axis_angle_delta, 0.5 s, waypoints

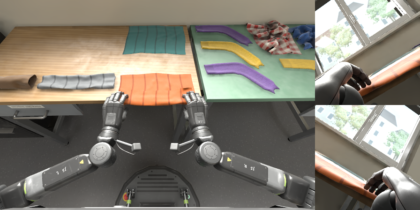R 433 -115 772, 78 15 -61, 62 0 79, 40, tips 15 19 124, 21 74 125, 4 75 125, -13 75 121, -28 76 109. L 432 132 773, 78 -12 -61, -61 -1 -79, 40, tips 15 -20 124, 21 -73 125, 4 -75 125, -13 -75 122, -28 -77 109. Base. Head 0 52. Camera 130 0 1272, 51 0 -86, 0 -100 0

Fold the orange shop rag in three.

right position: 0.5 0.0 0.2; rotation: 0.00 -1.00 0.00 9.5; gripper: 3.4; thumb: 0.0 0.4 0.0; index: 0.0 -0.3 0.0; middle: 0.0 -0.3 0.0; ring: 0.0 -0.6 0.0; little: 0.0 -0.7 0.0
left position: 0.5 0.0 0.2; rotation: 0.00 -1.00 0.00 9.7; gripper: 2.8; thumb: 0.0 -0.7 0.0; index: 0.0 0.6 0.0; middle: 0.0 0.6 0.0; ring: 0.0 0.8 0.0; little: 0.0 0.8 0.0
base: 0.0 0.0 0.0
head: -0.1 0.0
